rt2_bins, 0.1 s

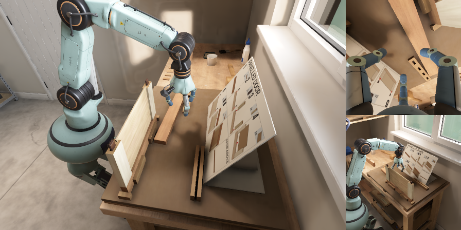R 449 -5 147, -3 9 -100, -40 91 10, 82, tips 0 -49 147, 42 25 147, -42 25 146. Base. Camera 552 -620 628, -18 74 -65, 98 19 -5

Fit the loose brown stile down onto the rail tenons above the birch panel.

0 126 135 130 125 125 165 108 128 128 128 128 128 128 128 128 128 128 128 128
